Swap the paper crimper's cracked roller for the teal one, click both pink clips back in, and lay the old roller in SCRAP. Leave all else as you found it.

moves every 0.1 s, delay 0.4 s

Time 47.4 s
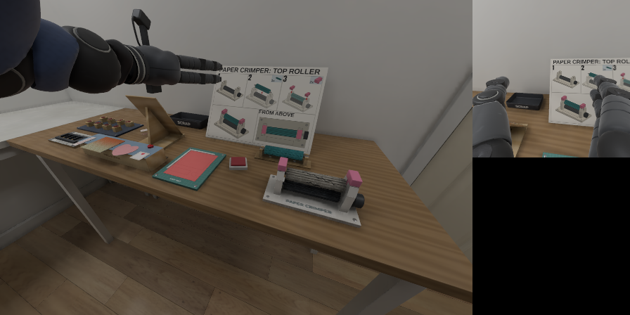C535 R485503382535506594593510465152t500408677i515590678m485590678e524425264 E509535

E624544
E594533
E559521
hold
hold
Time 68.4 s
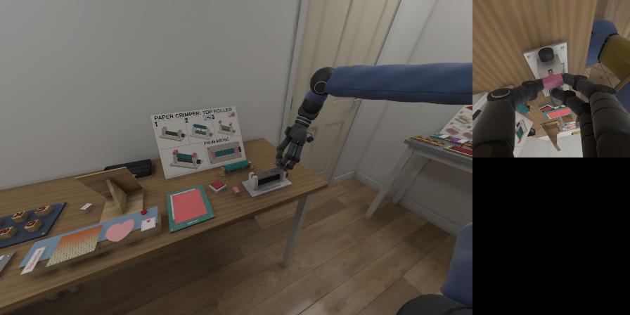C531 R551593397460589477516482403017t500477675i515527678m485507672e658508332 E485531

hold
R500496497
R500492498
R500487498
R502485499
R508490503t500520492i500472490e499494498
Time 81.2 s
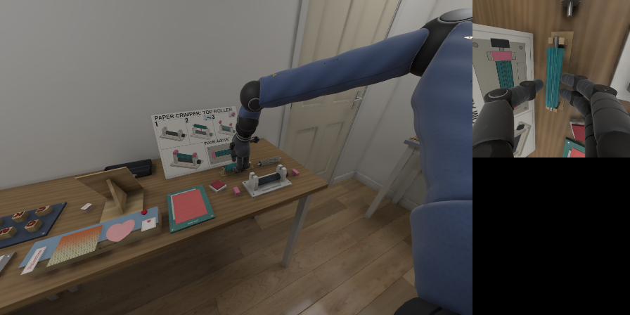C531 R503601413484591537537541416029t500475675i515526677m485526677e616490357 E485531

R536481471t500505499i500495499m500495499e542504472
R537484470t500515494i500488496m500488496e542507470
R536488470t500503499i500497499m500497499e541511471
R534493471t500496502i500502501m500502501e538515474
R527501477e531515480
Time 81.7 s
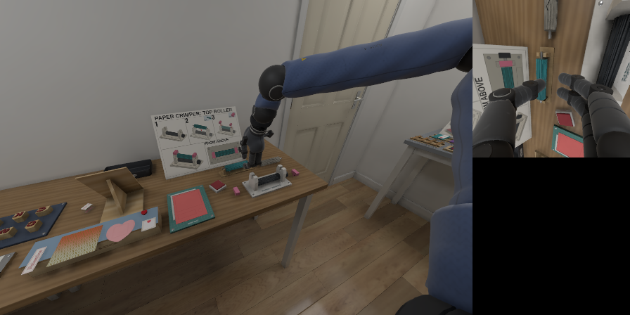C531 R516591403483591538536542417020t500478676i515521678m485521678e630488347 E485531

R519508483
R509511491499500499500
R503510495
R500505498
R500500499
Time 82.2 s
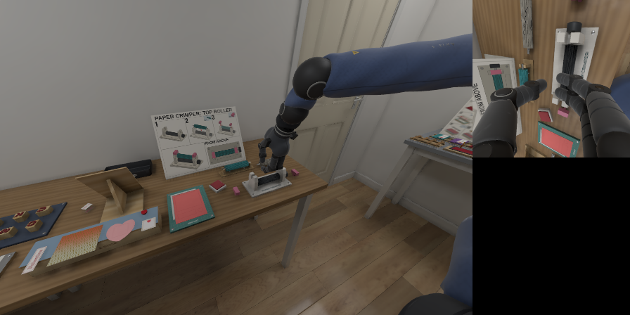C531 R534588389483591538536542417017t500480677i515519678m485519678e651494331 E485531

hold
hold
hold
R497499503t500491500i500509500m500509500
R494500509t500483500i500517500m500517500
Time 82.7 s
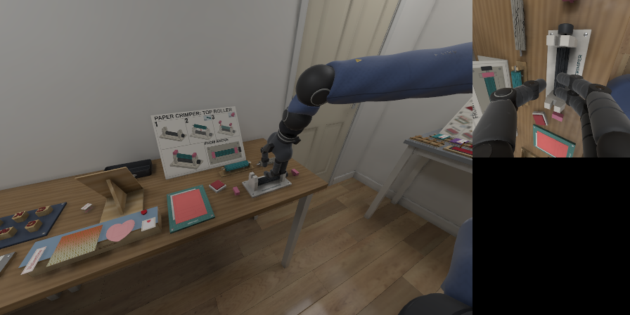C531 R535591388484591537537541416017t500479677i515519678m485519678e652496332 E485531

R489501517t500481500i500519500m500520500
R483501525t500487500e484497515
R476502532i500507500e476493520
R469502535e469493525
R462503533e463493528
R458503528e460494528
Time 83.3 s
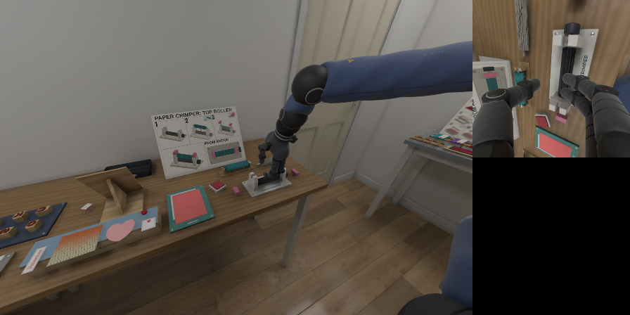C531 R532592393484592537537540416051t500462677i515536678m485536678e646494337 E485531

R455503519e459494526
R457505511e462496523
R467508505e472501518
R479511502e483505513
R490512500
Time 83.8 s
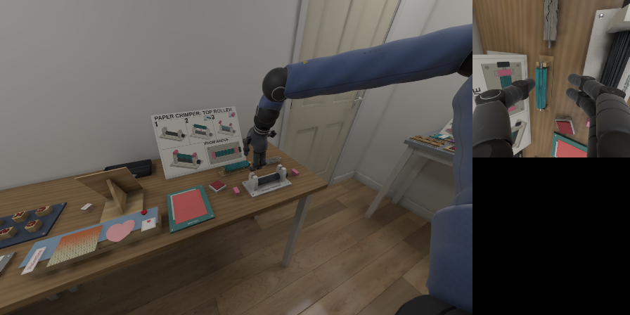C531 R516594409484592536537540416059t500458677i515540678m485541678e630490348 E485531

R497510499
R499506498
hold
hold
hold
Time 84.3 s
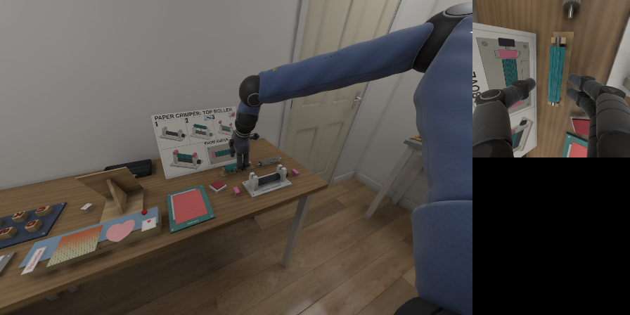C531 R502599413484592537537540416059t500458677i515540678m485541678e615489357 E485531

R500498499
hold
hold
hold
R500503500t500509500i500492500m500492500
R500508501t500512500i500488500m500488500
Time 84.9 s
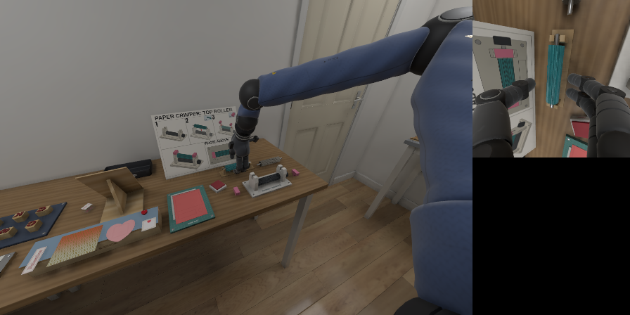C531 R502601413484591537537541416059t500458677i515540678m485541678e615490357 E485531

R501511501t500512500i500488500m500488500
R501509500t500513500i500488500m500488500
R500505499t500506500i500489500m500489500
Rt500506500i500495500m500495500
Rt500502499i500500499m500500499
Rt500512496i500495498m500495498
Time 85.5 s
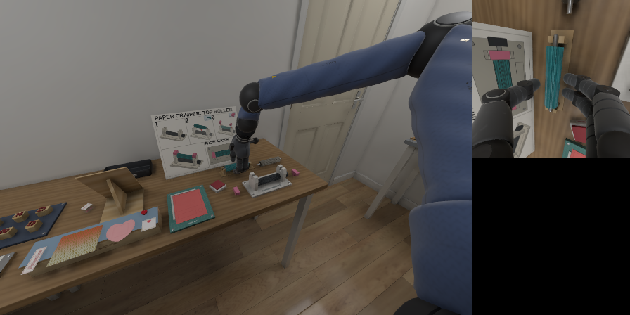C531 R502605414484591537537540416036t500471677i515529678m485529678e615492359 E485531

Rt500520492i500487495m500487495
Rt500525489i500481493m500481493
Ri500480493m500481493
hold
hold
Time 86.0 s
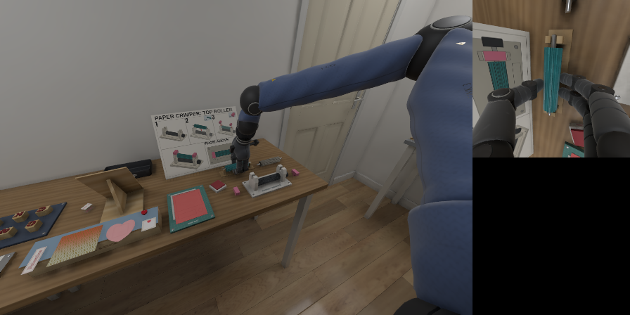C531 R502606414484591537537541416024t500477676i515524678m485524678e615493359 E485531

R500497499
R500494499
R499489499
R500484498e503493494
R503480496
R510478490
R518479484
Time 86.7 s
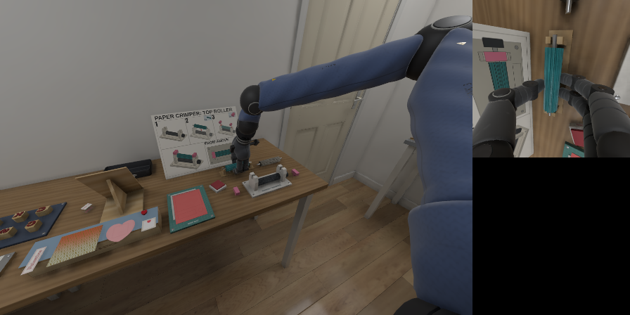C531 R502605414484591537537541416022t500478676i515523677m485523677e616492358 E485531

R528480477
R534480472e539500473
R537480469e542502470
R537482469e542506470
R536486470e541510471
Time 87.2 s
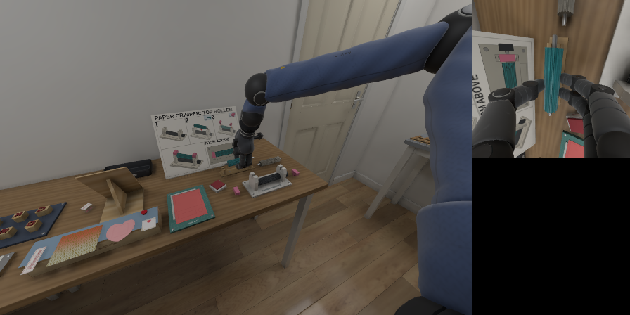C531 R507596410483591537537541416022t500478676i515523677m485523677e621488353 E485531

R534491471e538513473
R528499476e531515479
R520507482e522516487
R510511491e512511495
R503510496e505508501
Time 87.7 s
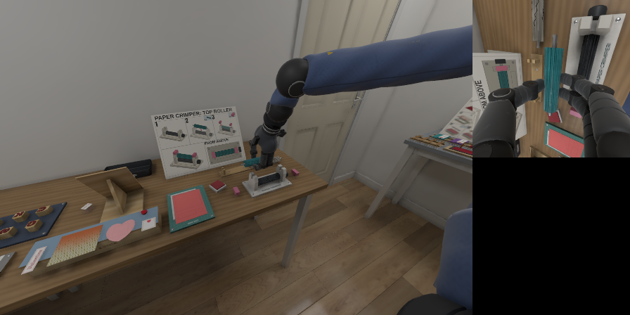C531 R528587394483591538537542417022t500478676i515523677m485523677e647492334 E485531

R500505498
hold
hold
hold
hold
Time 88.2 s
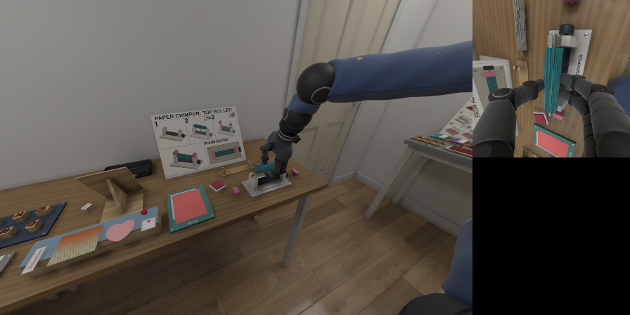C531 R535592388483591537537541416022t500478676i515523677m485523677e652496332 E485531

R499502500
R499507501500501500500
R499512501
R499514500
R500512499
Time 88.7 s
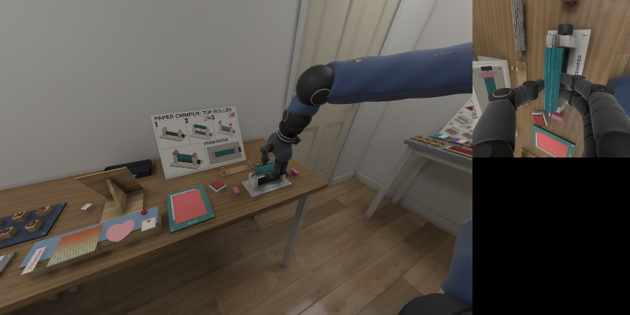C531 R535592388484591537537541416022t500478676i515523677m485523677e652496332 E485531

R499508499
R499504499
hold
R499500499
hold
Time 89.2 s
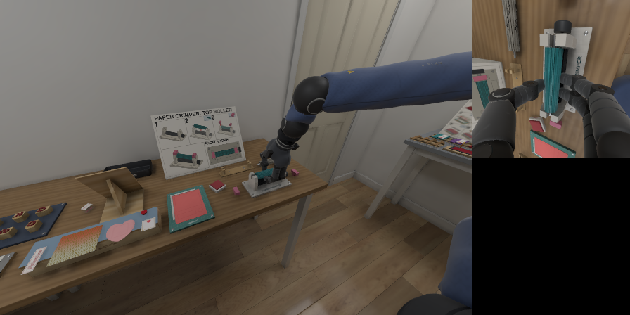C531 R535599388484591537536540416022t500478676i515523677m485523677e651499335 E485531

hold
R499499499t500512496i500490497m500490497
Rt500500499i500499500m500499500
R499498499t500499500i500501500m500501500
Rt500498500i500503500m500503500
R499494499t500497500i500504500m500503500e503499496
R499489499t500491500i500508500m500508500e503496494
R499480499499500501500t500483500i500515500m500516500
R498474499497501501500i500513500m500516500
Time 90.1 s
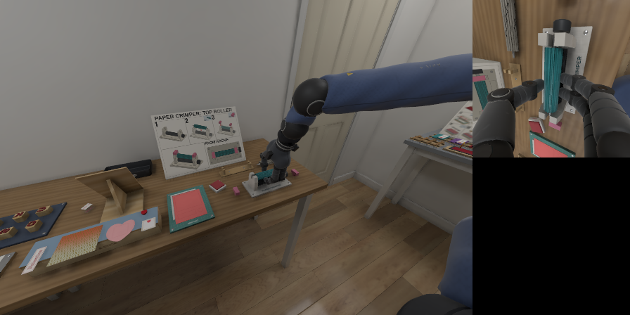C531 R535599388484591537536541416026t500476676i515525678m485525678e651499335 E485531

R493472497493502503500i500507500m500508500
R486475495489503504500i500502500m500501500
R477485491487504505500e490492506
R470496488486504506500e486496512
R466505487485504506500e486502517
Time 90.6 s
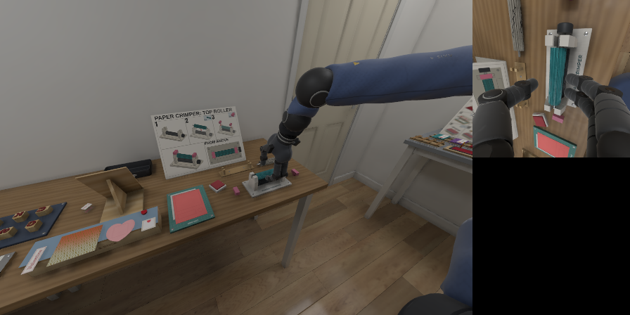C531 R535590388483592535535539414058t500460676i515540678m485542678e652496332 E485531

R467511487485504507500e487508518
R467515486485504507500
R468517486485504507500
R469518486485505507500
R471519487485504507500e494521518
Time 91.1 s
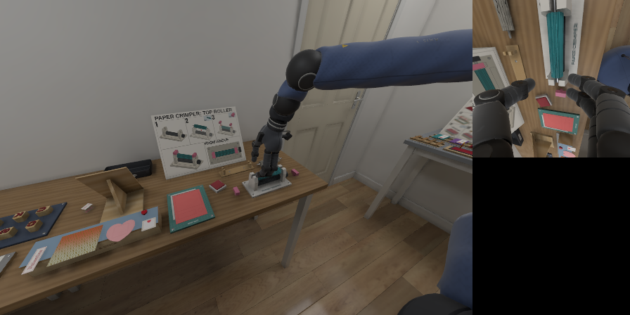C531 R521587383475596512525519405060t500458676i515540678m485541678e644493339 E485531

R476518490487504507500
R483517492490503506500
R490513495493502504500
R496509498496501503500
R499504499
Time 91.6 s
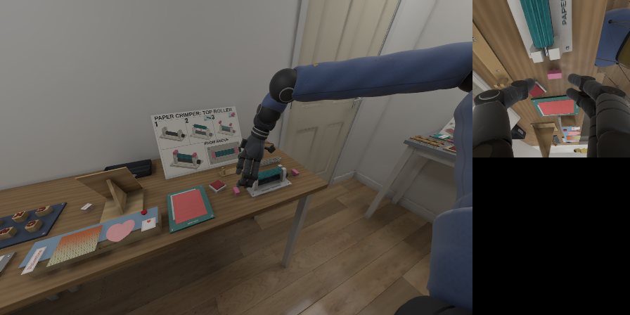C531 R506596376465593491517497401060t500458676i515540678m485541678e638499347 E485531

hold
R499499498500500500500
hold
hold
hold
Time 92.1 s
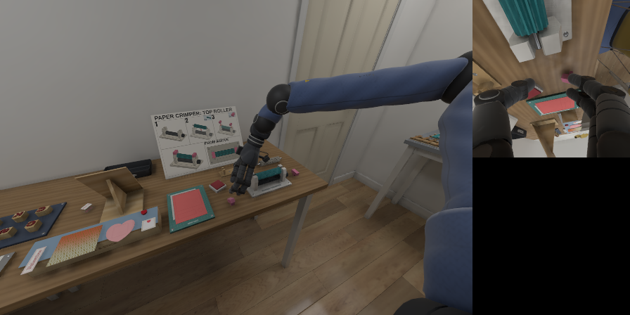C531 R501602374459590482514487402060t500458676i515540678m485541678e638506351 E485531

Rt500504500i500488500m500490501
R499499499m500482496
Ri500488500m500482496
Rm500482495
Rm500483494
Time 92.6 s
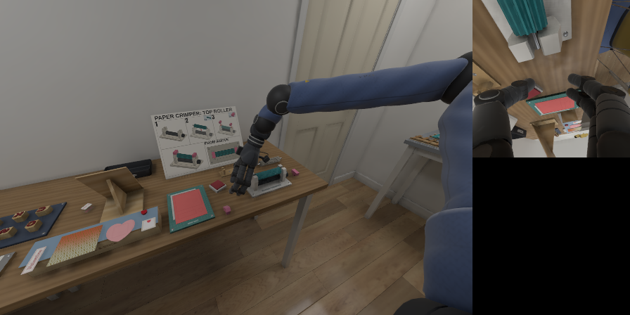C531 R501602374459589482514487402060t500458676i515540678m485541678e638506351 E485531

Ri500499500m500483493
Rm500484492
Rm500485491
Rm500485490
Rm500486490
